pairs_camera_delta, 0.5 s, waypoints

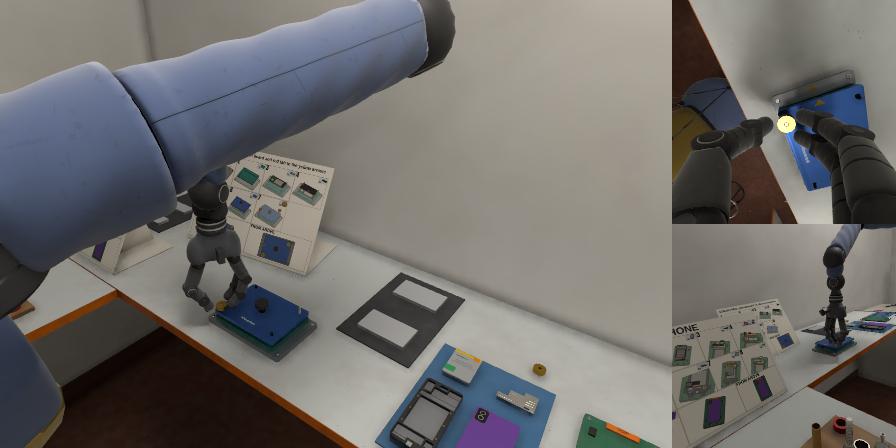R -260 168 993, -4 88 47, 85 -22 48, 28, tips 0 -26 177, 15 24 178, -15 25 178. Base. Camera 695, 4 -88 -47

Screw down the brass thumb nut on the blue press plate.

position x=+2 y=+5 z=+4 thumb thumb_x=+0 thumb_y=+0 thumb_z=+0 index index_x=+0 index_y=+0 index_z=+0 middle middle_x=+0 middle_y=+0 middle_z=+0 | base forward=+0 left=+0 turn_left=+0.0
